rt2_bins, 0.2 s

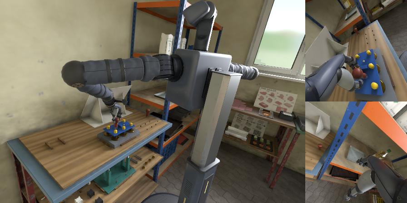R 391 -430 381, 0 0 -100, 100 5 0, 96, tips 15 -12 123, 21 106 124, 4 106 125, -13 107 122, -28 104 102. L 392 260 155, 0 1 -100, -61 79 1, 39, tips 15 -19 124, 24 -73 125, 6 -74 125, -10 -41 65, -21 -40 59. Base. Camera -451 681 632, 72 -61 -33, -61 -79 12

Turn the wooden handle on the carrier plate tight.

0 128 128 128 128 128 128 0 128 128 128 128 128 128 128 128 128 128 128 128 128 128 128 128 128 128 127 127 168 152 128 128 128 128 128 128 128 128 128 128 128 128 128 128 128 128 128 128
